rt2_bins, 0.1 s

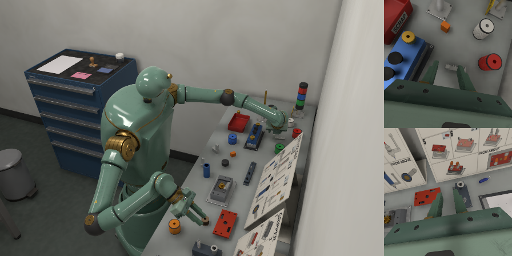R 502 -352 159, 74 0 -67, 0 -100 0, 26. L 652 430 64, -12 57 -82, 98 20 0, 45. Base. Camera 797 -1071 1157, -32 74 -59, 93 38 -4

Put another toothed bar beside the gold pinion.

0 128 128 128 128 128 128 195 128 130 124 128 128 129 187 128 128 128
